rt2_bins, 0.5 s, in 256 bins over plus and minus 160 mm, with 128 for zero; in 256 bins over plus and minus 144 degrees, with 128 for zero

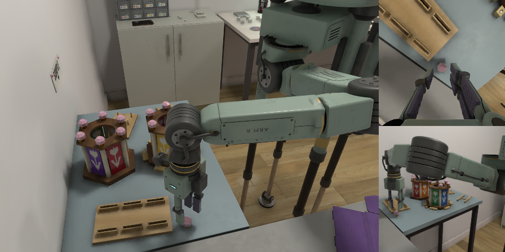R 688 91 62, -1 0 -100, -97 -22 1, 38. Base. Camera 958 420 617, -53 -61 -59, -76 66 -1

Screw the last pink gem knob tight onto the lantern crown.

0 128 128 109 128 128 128 175 128 128 128
